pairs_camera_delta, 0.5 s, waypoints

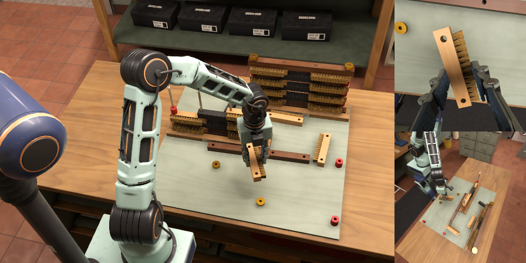R 187 88 1418, 12 64 76, 98 -18 0, 39. Base. Camera 2131, -11 -64 -76

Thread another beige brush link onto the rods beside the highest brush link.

position x=-101 y=-78 z=+15 rotation rx=+5.1 ry=+29.1 rz=+35.0 grip=-9 | base forward=+0 left=+0 turn_left=+0.0
